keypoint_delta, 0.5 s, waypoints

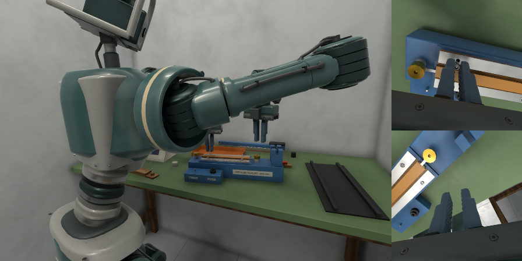R 222 206 697, 0 100 0, 70 0 -71, 15. L 46 284 842, 0 100 0, 96 0 -28, 8. Base. Camera 391, -1 23 97, 100 6 0

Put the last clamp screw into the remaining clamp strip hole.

R500500500 L502508501493501502508501498 B500500500
